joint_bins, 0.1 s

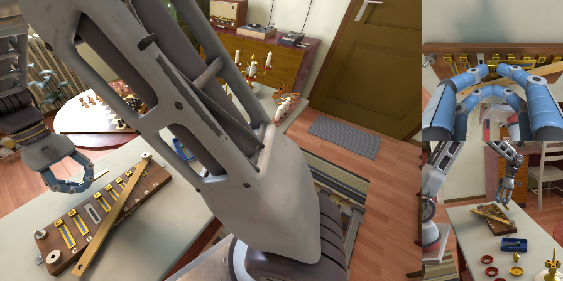R joints -36 33 98 5 68 104, 704 307 103, -30 -12 -95, 34 -94 1, 9, tips 19 -12 146, 18 13 146, -18 5 143, -18 -5 143. Torso joints 299. Base. Camera 312 147 514, 60 -37 -71, -53 -85 0

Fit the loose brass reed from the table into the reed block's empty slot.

131 126 133 141 122 156 0 128 128 128 128 128 128 128 128 128 128 128 128 128 128 128 128
